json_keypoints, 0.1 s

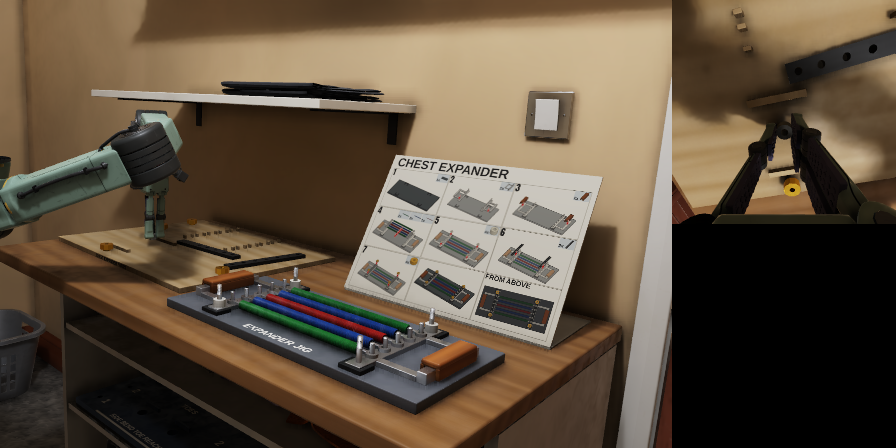R 615 20 50, 1 0 -100, -25 -97 -1, 17. Base. Camera -180 -1231 354, 75 64 -19, 66 -75 5
{"arm": {"points": [614.1, 19.4, 169.8, 619.7, 37.9, 49.9, 610.3, 1.7, 49.7]}, "base": [0.0, 0.0, 0.000]}

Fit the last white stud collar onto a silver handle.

{"arm": {"points": [598.9, -30.4, 178.8, 602.6, -16.5, 58.8, 596.0, -44.3, 58.8]}, "base": [0.0, -0.1, 0.000]}
